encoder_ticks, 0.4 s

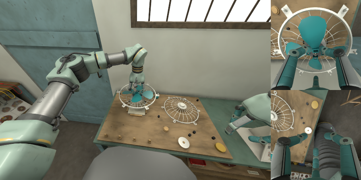R joints 136 71 -108 134 -104 122 33, 306 -324 288, 0 0 -100, -98 21 0, 54, tips 0 -35 146, 31 18 146, -31 18 147. L joints 99 17 -92 79 -118 113 146, 549 58 208, -1 1 -100, -50 86 1, 80, tips 0 17 146, 14 -10 147, -95 -55 130. Torso joints 350. Base. Camera 110 9 594, 76 10 -64, 13 -99 0
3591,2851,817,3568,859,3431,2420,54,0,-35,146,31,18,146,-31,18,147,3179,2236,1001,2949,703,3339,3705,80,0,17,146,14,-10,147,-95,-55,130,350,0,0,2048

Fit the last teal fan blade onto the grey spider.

3591,2851,817,3567,859,3431,2421,55,0,-35,146,31,18,146,-31,18,147,3175,2238,1002,2937,722,3328,3630,65,0,11,144,7,-3,143,-95,-55,130,350,0,0,2048
